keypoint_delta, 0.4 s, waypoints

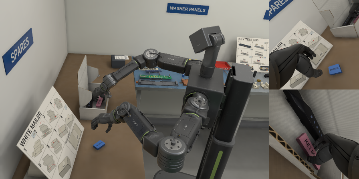R -151 889 1331, 17 90 41, -98 17 4, 27, tips 13 20 105, 17 60 105, 3 57 106, -10 54 102, -23 57 92. L -94 772 916, -20 98 8, 92 21 -34, 45, tips 13 -11 104, 18 -68 105, 3 -68 106, -11 -68 102, -23 -71 91. Base. Camera 1709, 4 51 86, 100 -8 0

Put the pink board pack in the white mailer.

R500502500496501500505500500t500500500i500500501m500500501r500500500l500500500 L499500500505501499497500502t500500500m500500500r500500500l500500500 B500500500
